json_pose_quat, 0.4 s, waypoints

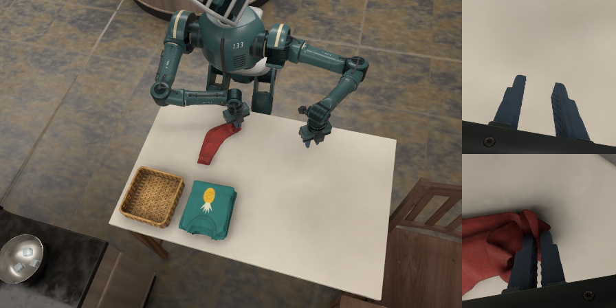R 301 89 14, 1 1 -100, -66 75 0, 6. L 395 432 152, 0 0 -100, -57 82 0, 30. Base. Camera 1118 411 1407, -42 -20 -88, -28 96 -8
{"right": {"position": [0.301, 0.089, 0.014], "rotation": [0.004, -0.350, 0.937, 0.002], "gripper": 0.006}, "left": {"position": [0.395, 0.432, 0.152], "rotation": [0.000, -0.300, 0.954, 0.001], "gripper": 0.030}, "base": [0.000, 0.000, 0.000]}

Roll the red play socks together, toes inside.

{"right": {"rotation": [0.002, -0.350, 0.937, 0.000], "gripper": 0.003}}
